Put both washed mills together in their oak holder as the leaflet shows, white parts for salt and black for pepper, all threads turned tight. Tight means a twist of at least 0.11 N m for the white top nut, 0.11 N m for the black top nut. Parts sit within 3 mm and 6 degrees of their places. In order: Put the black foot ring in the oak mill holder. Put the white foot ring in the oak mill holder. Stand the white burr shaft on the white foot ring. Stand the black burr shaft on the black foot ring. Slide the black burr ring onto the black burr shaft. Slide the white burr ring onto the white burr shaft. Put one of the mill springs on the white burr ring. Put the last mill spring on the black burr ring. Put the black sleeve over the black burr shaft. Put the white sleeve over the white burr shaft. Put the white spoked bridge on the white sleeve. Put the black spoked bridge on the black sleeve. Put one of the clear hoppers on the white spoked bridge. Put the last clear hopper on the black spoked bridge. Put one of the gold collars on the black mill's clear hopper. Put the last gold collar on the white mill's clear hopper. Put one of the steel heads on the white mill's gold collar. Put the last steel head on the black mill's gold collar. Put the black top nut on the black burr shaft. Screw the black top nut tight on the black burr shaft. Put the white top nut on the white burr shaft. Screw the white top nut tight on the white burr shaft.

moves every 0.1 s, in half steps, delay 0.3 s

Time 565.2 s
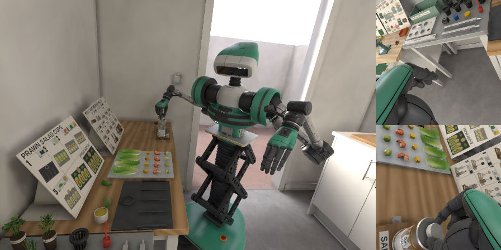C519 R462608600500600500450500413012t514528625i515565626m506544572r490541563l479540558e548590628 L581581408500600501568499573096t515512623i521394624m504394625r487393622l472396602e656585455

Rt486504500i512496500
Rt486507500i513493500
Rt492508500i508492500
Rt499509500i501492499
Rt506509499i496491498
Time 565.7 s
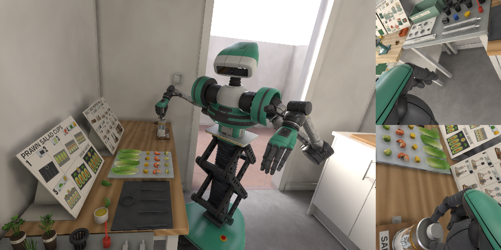C519 R462608600500600500450500413012t502528624i528565625m506544572r490541563l479540558e548590628 L581581408500600501568499573096t515512623i521394624m504394625r487393622l472396602e656585455

Rt507509499i494491498
Rt508505500i496495499
Rt507504500i496496499
Rt508504499i496496498
Rt509504499i495496498
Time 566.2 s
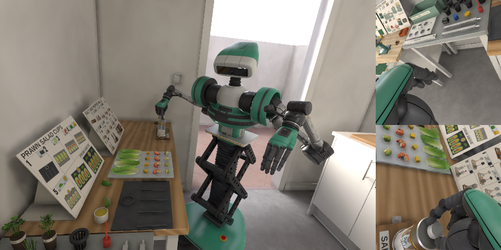C519 R462608600500600500450500413001t501535624i528557625m506544572r490541563l479540558e548590628 L581581408500600501568499573096t515512623i521394624m504394625r487393622l472396602e656585455

Rt510504498i494496497
Rt511505498i494496498
Rt510507498i494495498
Rt509508498i495493498
Ri497493498
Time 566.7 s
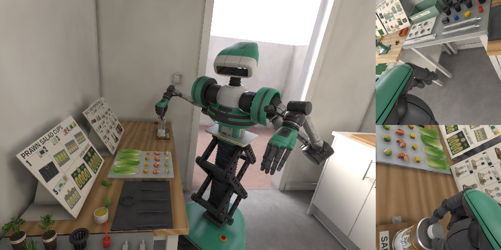C519 R462608600500600500450500413009t508530624i521562625m506544572r490541563l479540558e548590628 L581581408500600501568499573096t515512623i521394624m504394625r487393622l472396602e656585455

Rt502498500i498502500
Rt500496500i499505500
Ri500505500
Rt494498500i505502500
Rt489502500i511498500
